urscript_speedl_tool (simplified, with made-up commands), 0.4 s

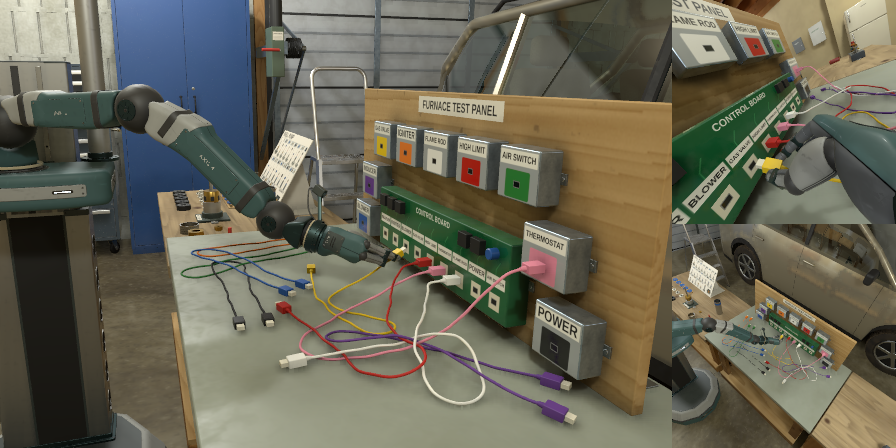R 107 336 1082, 86 38 35, 38 1 -93, 5, tips 18 32 124, 18 59 125, 6 45 63. Base. Camera 395, 0 24 97, 100 0 0

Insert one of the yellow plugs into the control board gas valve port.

speedl(in_tool([-0.008, 0.011, 0.044, 0.06, -0.06, 0.16]), a=5)
rq_move(255)
set_thumb([0.000, 0.000, 0.000])
set_index([0.000, 0.000, 0.000])
set_middle([0.000, 0.000, 0.000])
set_base([0.000, 0.000, 0.000])
